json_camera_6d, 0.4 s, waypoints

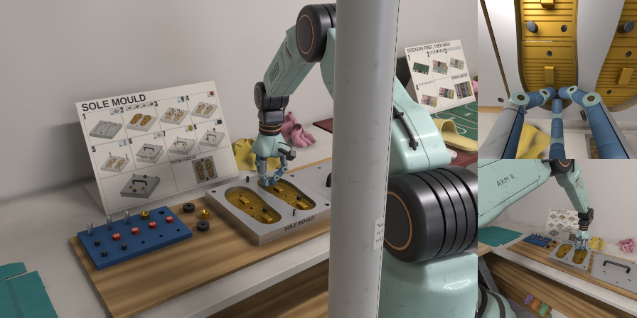R 81 62 1263, -1 90 44, -100 3 -8, 7, tips 0 -12 146, 10 5 146, -10 5 146. Base. Camera 657, 3 -90 -44
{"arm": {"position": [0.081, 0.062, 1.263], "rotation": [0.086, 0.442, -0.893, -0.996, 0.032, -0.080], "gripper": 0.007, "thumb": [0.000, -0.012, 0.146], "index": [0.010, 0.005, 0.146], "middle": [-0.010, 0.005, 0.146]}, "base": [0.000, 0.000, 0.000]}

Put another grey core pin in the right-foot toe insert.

{"arm": {"position": [0.081, 0.065, 1.264], "rotation": [0.086, 0.442, -0.893, -0.996, 0.032, -0.080], "gripper": 0.000, "thumb": [0.000, -0.004, 0.142], "index": [0.000, -0.001, 0.141], "middle": [-0.001, 0.000, 0.141]}, "base": [0.000, 0.000, 0.000]}
